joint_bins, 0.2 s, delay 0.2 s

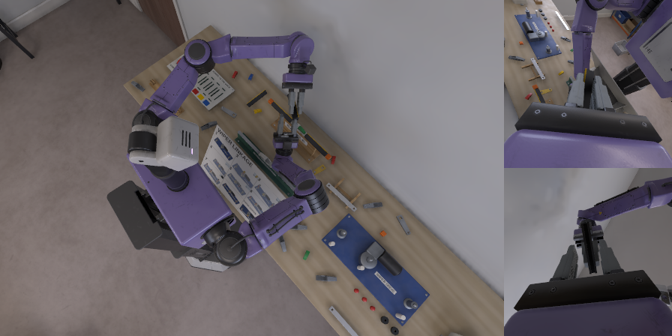R joints 94 6 37 91 -118 139 -62, 510 32 1123, 40 45 80, -83 54 12, 42. L joints 107 23 79 62 126 113 -115, 511 10 1212, -52 -66 -54, -83 54 13, 19. Torso joints 805. Base. Camera 107 -314 2102, 17 26 -95, 81 -58 -1

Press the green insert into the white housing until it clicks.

128 128 129 128 127 128 128 113 135 118 128 108 124 146 121 0 128 128 128 128
